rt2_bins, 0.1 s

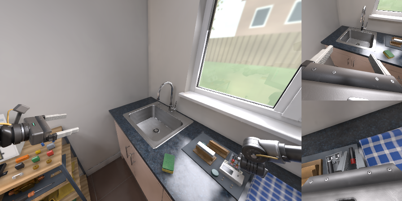R 533 -542 27, 43 -58 -69, -80 -60 0, 21. L 473 404 330, 83 -43 -35, -52 -83 -19, 110. Base. Camera 142 7 627, 89 6 -45, 7 -100 0

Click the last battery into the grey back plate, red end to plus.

0 128 128 128 128 128 128 207 128 128 128 128 128 128 0 128 128 128
